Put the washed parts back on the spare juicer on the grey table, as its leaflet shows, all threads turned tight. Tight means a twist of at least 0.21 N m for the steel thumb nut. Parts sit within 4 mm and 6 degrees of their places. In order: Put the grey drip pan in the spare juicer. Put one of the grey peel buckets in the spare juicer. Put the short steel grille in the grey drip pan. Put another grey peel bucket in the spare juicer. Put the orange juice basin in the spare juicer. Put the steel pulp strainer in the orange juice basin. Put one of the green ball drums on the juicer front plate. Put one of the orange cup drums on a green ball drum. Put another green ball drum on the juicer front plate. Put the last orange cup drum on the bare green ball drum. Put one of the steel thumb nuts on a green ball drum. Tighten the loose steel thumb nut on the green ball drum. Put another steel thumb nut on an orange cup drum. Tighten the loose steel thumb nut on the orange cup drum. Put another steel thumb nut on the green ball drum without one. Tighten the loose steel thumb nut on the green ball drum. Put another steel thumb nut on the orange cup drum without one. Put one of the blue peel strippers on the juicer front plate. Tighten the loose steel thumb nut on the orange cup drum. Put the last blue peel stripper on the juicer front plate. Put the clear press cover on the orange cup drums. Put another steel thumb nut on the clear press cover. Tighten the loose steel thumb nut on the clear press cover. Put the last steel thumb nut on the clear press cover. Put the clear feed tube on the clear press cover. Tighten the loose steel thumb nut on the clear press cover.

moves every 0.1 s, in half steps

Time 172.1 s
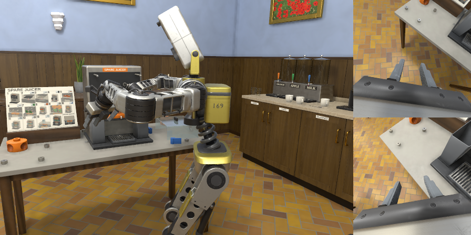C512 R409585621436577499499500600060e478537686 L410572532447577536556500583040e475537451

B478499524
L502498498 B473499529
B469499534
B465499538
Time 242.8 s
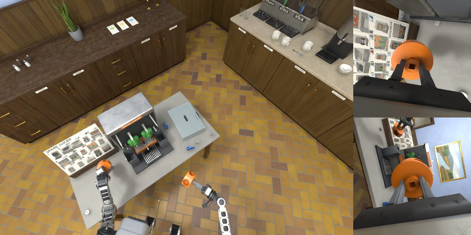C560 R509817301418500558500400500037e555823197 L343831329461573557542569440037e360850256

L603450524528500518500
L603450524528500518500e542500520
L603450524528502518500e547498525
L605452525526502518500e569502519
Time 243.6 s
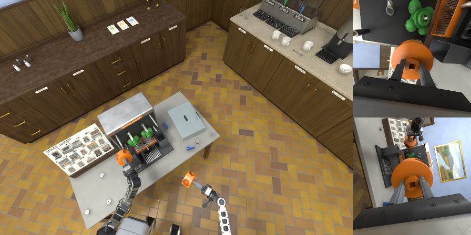C560 R509817301418500558500400500037e555823197 L390810339446531578518595475037e387849264

L604450521528502518500
L600450521526502518500
L589454523524500517500
L569462527519500514500
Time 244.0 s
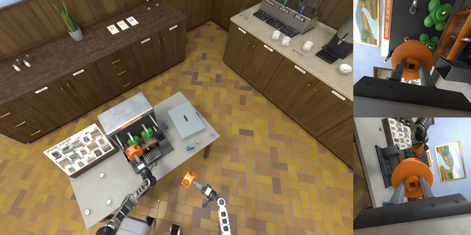C560 R509817301418500558500400500037e555823197 L411799344444507582505600494037e397843270

L532476536512502508500
L500488537507502504500
L485496531
L486498519
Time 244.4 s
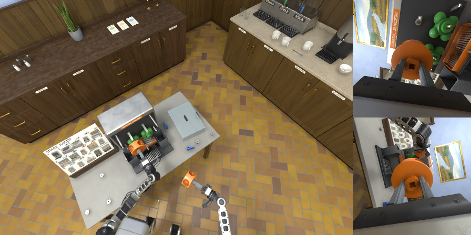C560 R509817301418500558500400500037e555823197 L415796352444500583501600500037e398839273

L492498508
hold
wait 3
L501498498
L501498498501500502500
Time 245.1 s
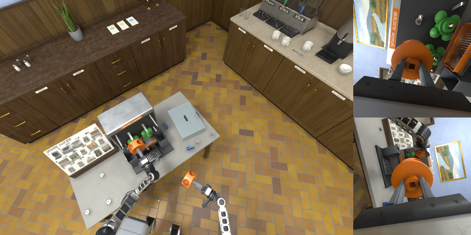C560 R509817301418500558500400500037e555823197 L414796353444500583501600500037e397839273

hold
L499498498502500501500
hold
hold
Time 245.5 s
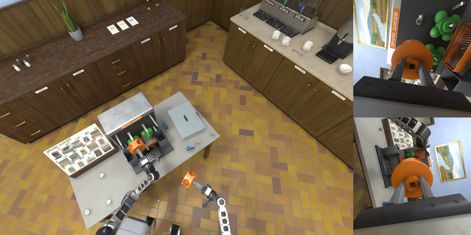C560 R509817301418500558500400500037e555823197 L413796352444500583500600501037e397839273

L499498502
L499498504
L496498507
L493498509499500502500
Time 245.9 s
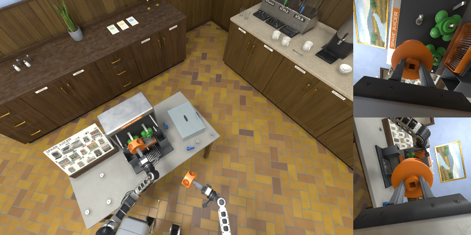C560 R509817301418500558500400500037e555823197 L413796354444500583500600501037e397839274

L492496512
L492496514
L489498516
L487500517
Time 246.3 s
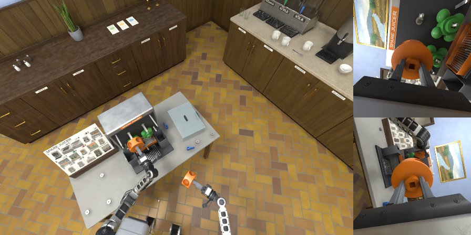C560 R509817301418500558500400500037e555823197 L411795357444500583500600500037e396838275

L487498517
L487498517
L489498516
L490498514
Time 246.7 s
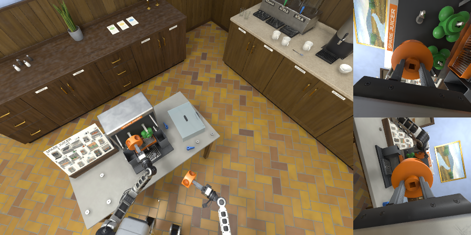C560 R509817301418500558500400500037e555823197 L408795361444500583500600500037e395837276

L493498510
L495498509
hold
L500498500
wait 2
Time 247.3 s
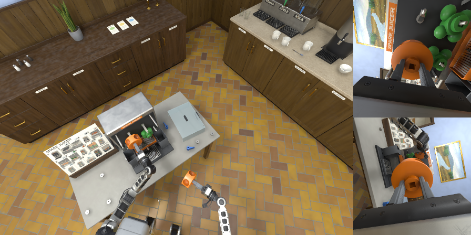C560 R509817301418500558500400500037e555823197 L407795362444500583500600500037e394836277

L496498507
L489498516
L482498528
L476500535
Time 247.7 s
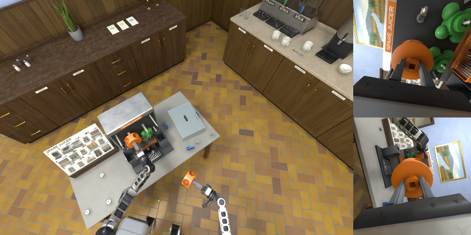C560 R509817301418500558500400500037e555823197 L405795366444500583500600500037e393835278

L476498535
L479498530
L486498521
L490498514
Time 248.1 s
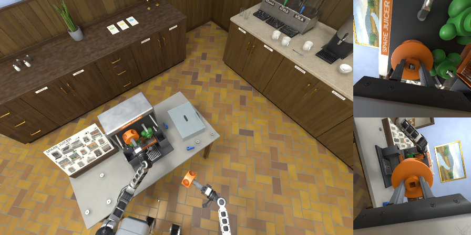C560 R509817301418500558500400500037e555823197 L400796372444500583500600500037e391833280

L495498509
L496498505
hold
hold
L499500502500500500523
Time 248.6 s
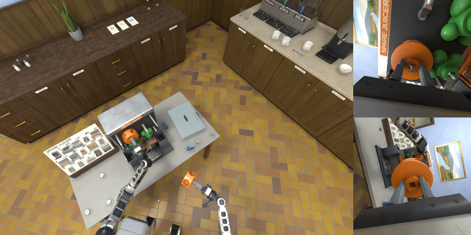C560 R509817301418500558500400500037e555823197 L399795373444500583500600500037e391833280

hold
hold
hold
L501502498
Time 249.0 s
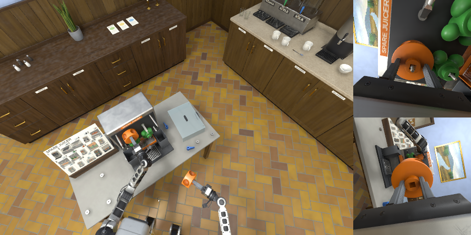C560 R509817301418500558500400500037e555823197 L399795374444500583500600500060e391832281

L507500490
L515500477
L525500461
L532500453
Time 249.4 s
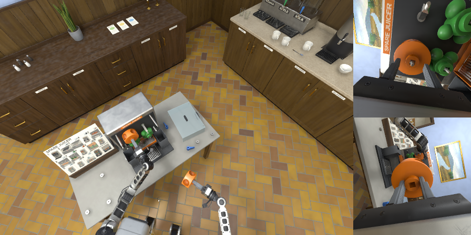C560 R509817301418500558500400500037e555823197 L404795368444500583500600500060e392834279

L528500460
L518500472
L508500486
hold
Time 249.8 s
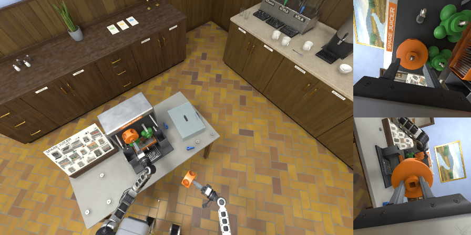C560 R509817301418500558500400500037e555823197 L407796362444500583500600500060e394836277

hold
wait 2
L503508482499500498496e495508495
L505520458497500495500e495520482
L510534432496500491500
